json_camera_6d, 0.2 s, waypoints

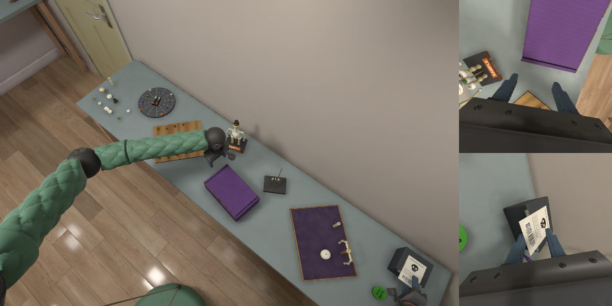R 727 519 1052, 54 -38 75, 31 -74 -60, 40. L -56 33 1238, 0 45 89, -75 59 -29, 70. Base. Camera 1266, 0 -45 -89
{"right": {"position": [0.727, 0.519, 1.052], "rotation": [-0.781, -0.557, 0.283, 0.310, -0.738, -0.599], "gripper": 0.040}, "left": {"position": [-0.056, 0.033, 1.238], "rotation": [0.661, 0.669, -0.340, -0.751, 0.592, -0.294], "gripper": 0.070}, "base": [0.000, 0.000, 0.000]}

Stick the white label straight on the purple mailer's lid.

{"right": {"position": [0.727, 0.519, 1.053], "rotation": [-0.781, -0.559, 0.279, 0.314, -0.737, -0.598], "gripper": 0.000}, "left": {"position": [-0.056, 0.033, 1.237], "rotation": [0.661, 0.670, -0.338, -0.750, 0.595, -0.289], "gripper": 0.070}, "base": [0.000, 0.000, 0.000]}
